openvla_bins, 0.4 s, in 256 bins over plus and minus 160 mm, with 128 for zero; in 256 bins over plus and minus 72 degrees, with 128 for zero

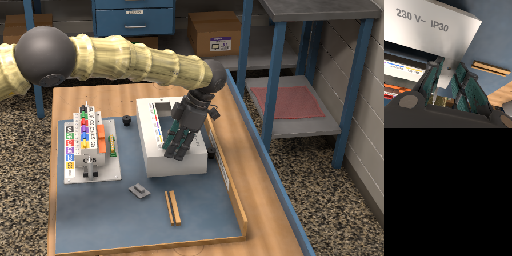R -48 56 1617, -40 81 43, 17 53 -83, 27. Camera 1050, 4 -83 -55

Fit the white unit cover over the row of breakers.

81 95 96 128 128 128 38
